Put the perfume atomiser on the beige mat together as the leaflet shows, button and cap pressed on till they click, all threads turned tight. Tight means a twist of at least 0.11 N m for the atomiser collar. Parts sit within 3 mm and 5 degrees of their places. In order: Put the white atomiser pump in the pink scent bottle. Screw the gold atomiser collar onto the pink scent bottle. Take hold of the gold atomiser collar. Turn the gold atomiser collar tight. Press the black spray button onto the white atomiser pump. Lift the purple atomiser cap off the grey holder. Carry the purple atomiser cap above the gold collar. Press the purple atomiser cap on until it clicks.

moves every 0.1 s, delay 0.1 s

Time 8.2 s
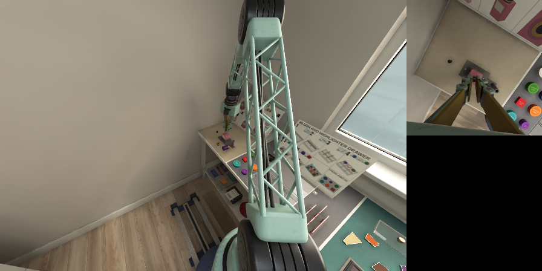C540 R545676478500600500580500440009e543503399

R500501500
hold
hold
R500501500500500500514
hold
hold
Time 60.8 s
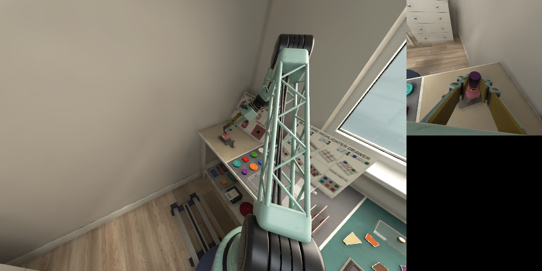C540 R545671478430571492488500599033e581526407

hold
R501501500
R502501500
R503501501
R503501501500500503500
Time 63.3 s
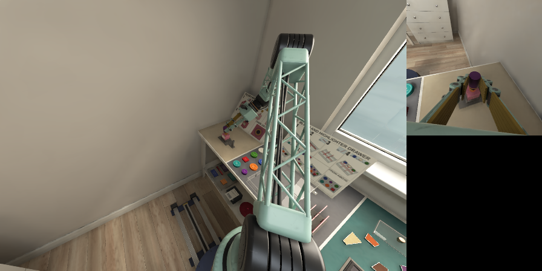C540 R545671478430571492488500599033e580526407

R501501500
R502500501
R502500501
R502501500
R502502500500500503500
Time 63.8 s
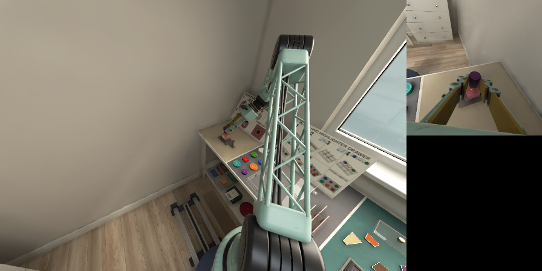C540 R546672478430571492488500599033e581527407

R503502500499500506500
R503503501499500510500
R503504501499500512500
R503505500499500512500
R501506500499500510500
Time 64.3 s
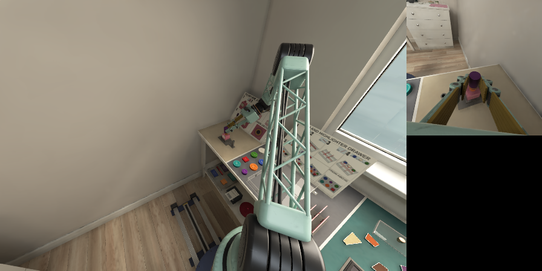C540 R547673478422562491488500599033e587535409

R500505500
R499505500500501500500
hold
hold
R498498499500500499500
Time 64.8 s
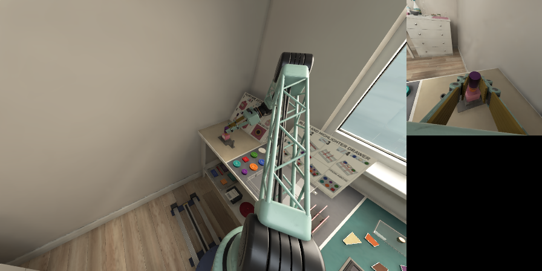C540 R548673478417554490488500599033e590541411

R497493499501500498500
R496491499501500493500
R497494500501500489500
R496497500501499488500
R497498500501499489500
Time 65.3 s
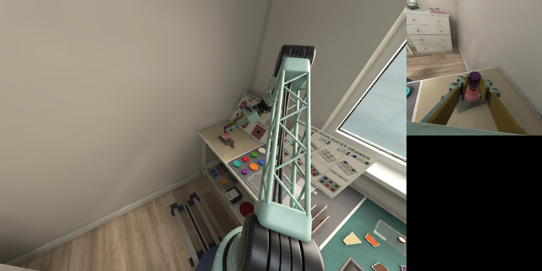C540 R546671478421561491489500599033e587533409

R497498500500500491500
R498499500500500494500
R499502500
R500504500
R500504500500500500500
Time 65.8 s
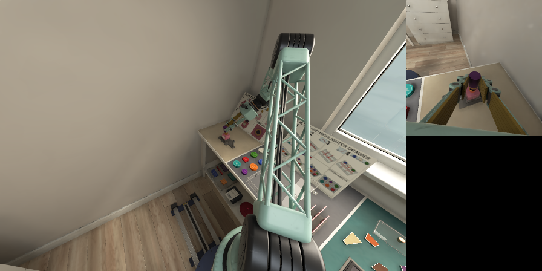C540 R545670478430571492488500599033e581525407

R500503500
R500501500
R502500500
R502500500
R502501500
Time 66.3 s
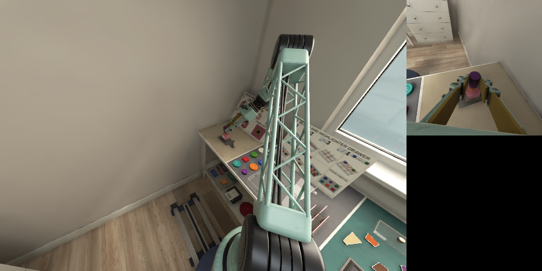C540 R546671478430571492488500599033e581526407

R502502500500500503500
R503502500500500506500
R504503501499500510500
R503504501499500512500
R502505500499500512500
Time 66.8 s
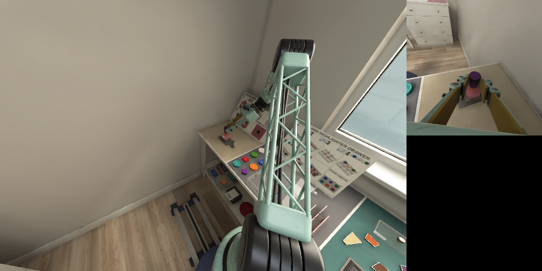C540 R547672478425566491488500599033e585531408

R501503500499501510500
R501503500499501506500
hold
hold
R499496500
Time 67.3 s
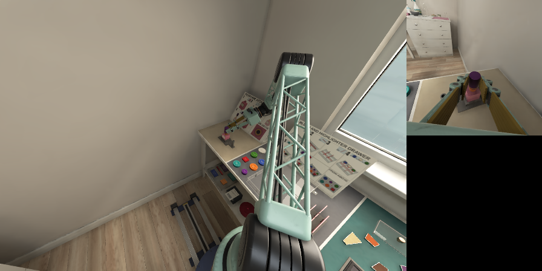C540 R548673478416554490488500599033e591541411

R498490500500500498500
R497490499501500493500
R495496499502499489500
R495500499501499488500
R496501499500500489500
